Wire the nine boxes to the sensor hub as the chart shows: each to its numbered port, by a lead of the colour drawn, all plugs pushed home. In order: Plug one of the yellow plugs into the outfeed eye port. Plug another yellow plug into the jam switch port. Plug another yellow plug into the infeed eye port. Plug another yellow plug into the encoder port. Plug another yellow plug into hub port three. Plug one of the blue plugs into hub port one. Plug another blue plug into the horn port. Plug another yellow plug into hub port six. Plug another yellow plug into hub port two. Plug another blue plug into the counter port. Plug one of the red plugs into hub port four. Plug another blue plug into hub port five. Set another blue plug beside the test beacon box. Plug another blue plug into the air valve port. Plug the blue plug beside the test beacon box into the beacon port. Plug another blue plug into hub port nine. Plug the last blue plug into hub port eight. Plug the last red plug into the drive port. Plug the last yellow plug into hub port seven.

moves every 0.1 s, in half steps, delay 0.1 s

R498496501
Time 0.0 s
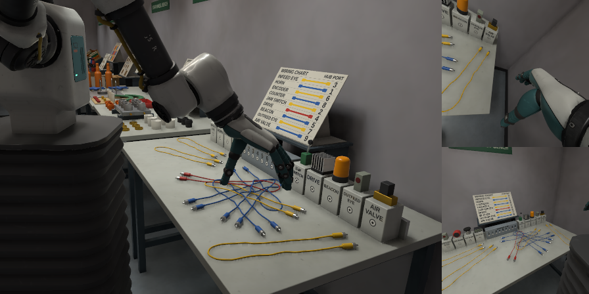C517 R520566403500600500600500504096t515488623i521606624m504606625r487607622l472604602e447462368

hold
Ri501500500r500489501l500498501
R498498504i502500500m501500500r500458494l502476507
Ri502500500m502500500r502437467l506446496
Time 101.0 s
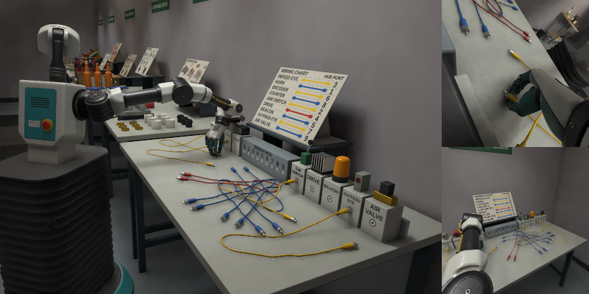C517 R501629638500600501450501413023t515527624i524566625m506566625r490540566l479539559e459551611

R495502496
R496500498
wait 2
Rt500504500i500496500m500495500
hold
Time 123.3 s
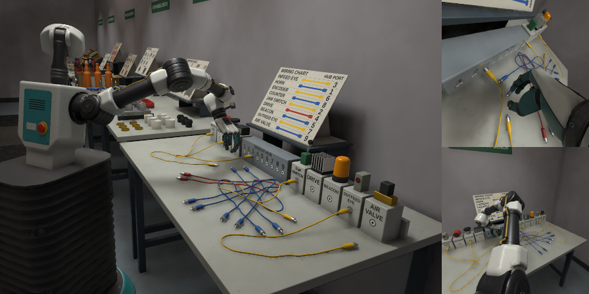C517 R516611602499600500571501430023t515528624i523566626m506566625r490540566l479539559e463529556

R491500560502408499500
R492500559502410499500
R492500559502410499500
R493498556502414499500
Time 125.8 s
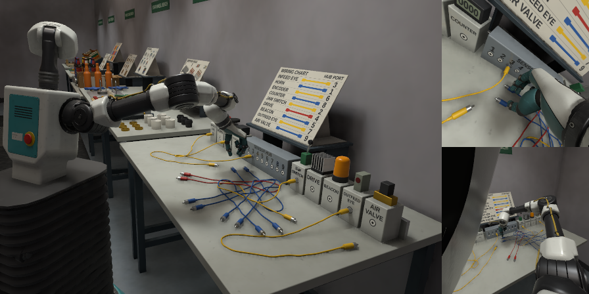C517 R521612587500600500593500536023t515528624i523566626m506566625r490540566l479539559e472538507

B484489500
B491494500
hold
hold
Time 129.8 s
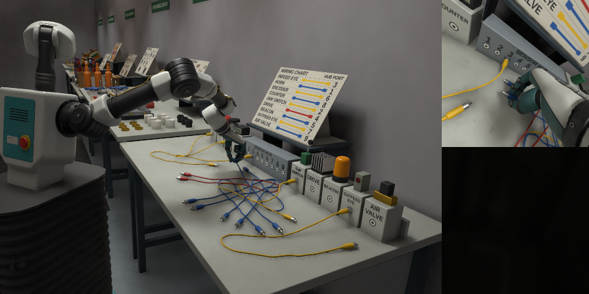C517 R520618586500600501596500530009t514532625i524556625m506556625r490541557l479541552e472528514

R489490464498564501500
R488494462498568501500
R491494462497568500500r500502499l500500499
R491494462499568498500
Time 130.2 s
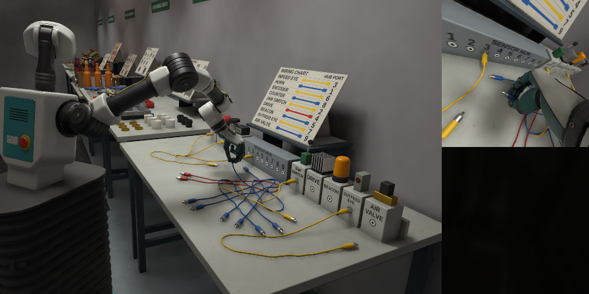C517 R519616578500600501599500484009t514532625i524556625m506556625r490542557l478542552e470524518

R490492461500570500500
R490492461498568501500
R490492461498568501500
R491492462498568501500
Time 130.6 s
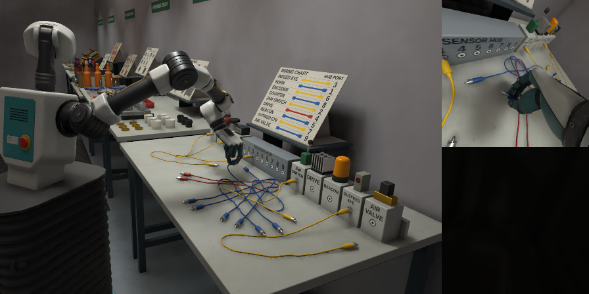C517 R518615572500600501583500445009t514532625i524556625m506557625r490543556l478542551e469523524

R491492462500568500500
R491492462500568500500
R490494468498560501500
R493494476498542501500
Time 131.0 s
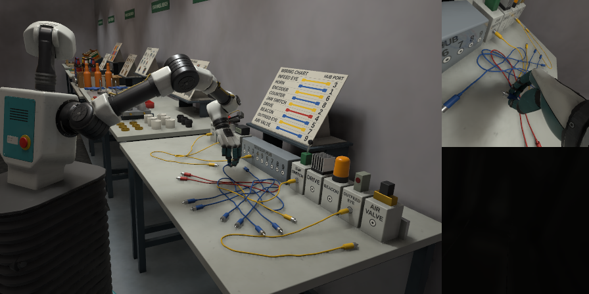C517 R516615564501600501548500412009t514532625i524556625m506557625r490543556l478542551e470526527

R495494486500522500500
R495496493500508500500
R496496498
hold
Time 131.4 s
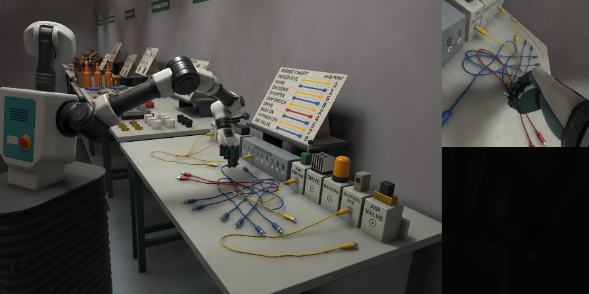C517 R516614561500600500529500404009t514532625i524556625m506557625r490543556l478542551e470527527

hold
hold
hold
Ri497489496m499489495
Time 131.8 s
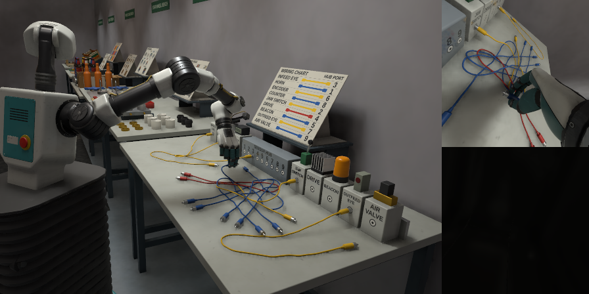C517 R516614561500600500529500404009t514532625i524556625m506557625r490543556l478542551e470527527

R497498500
hold
hold
hold
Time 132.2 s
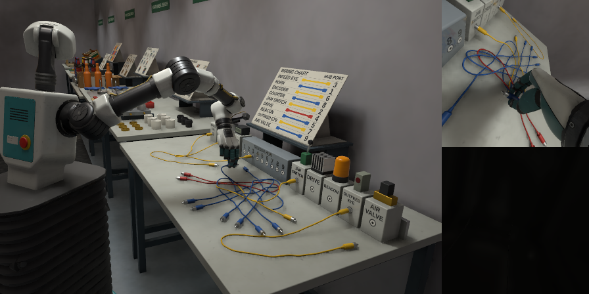C517 R516615561500600500529500404009t514532625i523556626m505556625r490543556l478542551e470527527

hold
hold
Rt502524491i498488495m500489494
hold
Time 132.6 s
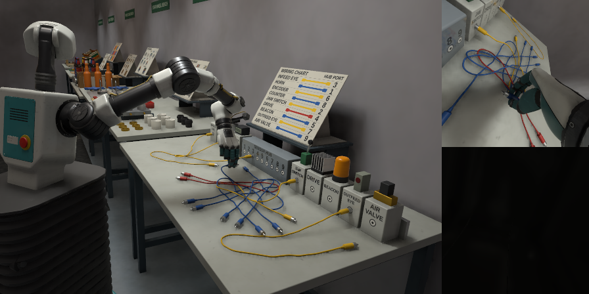C517 R516615561500600500529500404009t514532625i523556626m505556625r490543556l478542551e470527527

hold
hold
hold
hold
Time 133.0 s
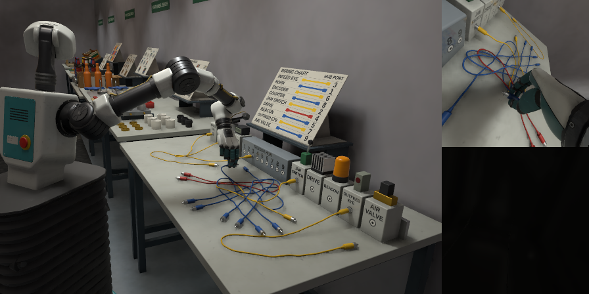C517 R516615561500600500529500404009t514532625i523556626m505556625r490543556l478542551e470527527

hold
hold
hold
hold
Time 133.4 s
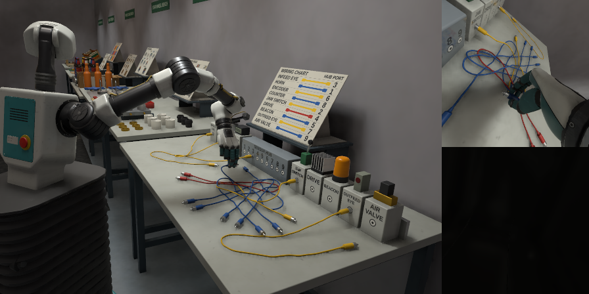C517 R516615561500600500529500404009t514532625i523556626m505556625r490543556l478542551e470527527

hold
hold
hold
hold
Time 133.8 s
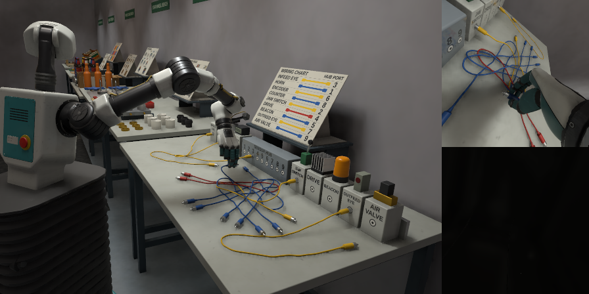C517 R516615561500600500529500404009t514532625i523556626m505556625r490543556l478542551e470527527

hold
hold
B504500504
B513501512
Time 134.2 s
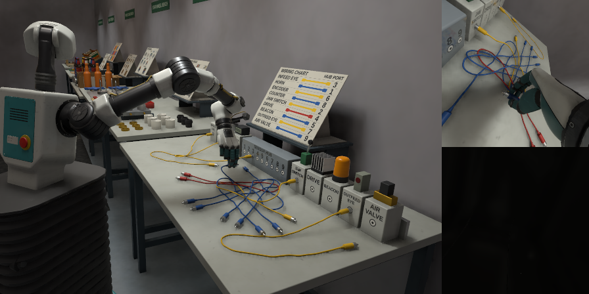C517 R516615561500600500529500404009t514532625i523556626m505556625r490543556l478542551e470527527

Rt502524492 B523502522
B532503530
B538504536
B539504537
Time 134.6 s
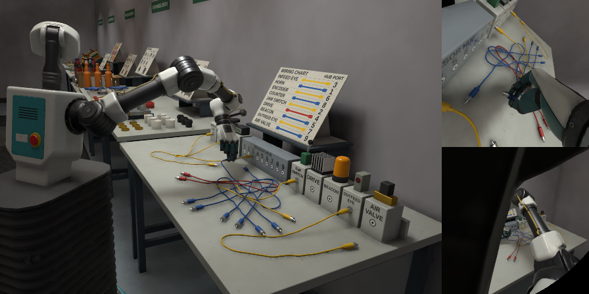C517 R516615583500600500536500407009t513532625i523556625m505556625r490543556l478542551e472527543

B536504534
B529503529
B520502520
B509501509
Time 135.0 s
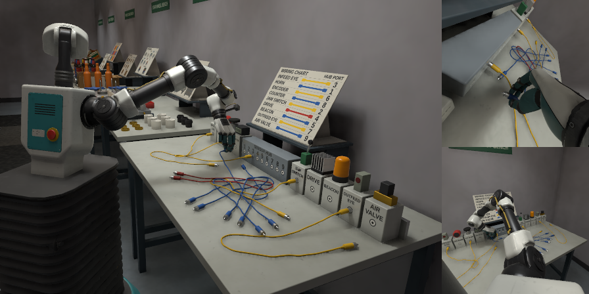C517 R513615613500600500545500411009t513532625i523555625m505557625r490543556l478542551e474527569

hold
hold
hold
hold
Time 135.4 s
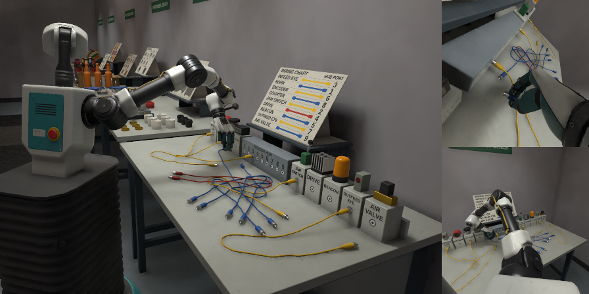C517 R512614614500600500545500411009t513532625i523555625m505557625r490543556l478542551e474527573

hold
hold
hold
hold
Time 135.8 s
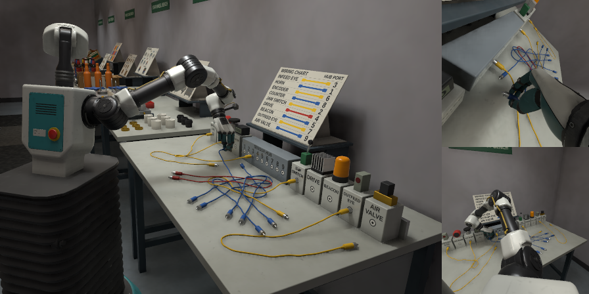C517 R512615615500600500545500411009t513532625i523555625m505557625r490543556l478542551e474527574

hold
hold
hold
hold
hold
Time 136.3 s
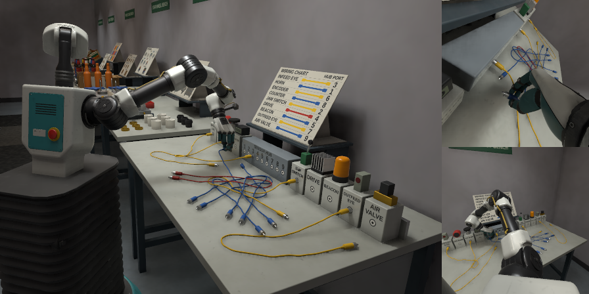C517 R512615615500600500545500411009t513532625i523555625m505557625r490543556l478542551e474527574

hold
R522496507500504500500
R545498515500508503500
R558516520500510503500
R553530519498510501500
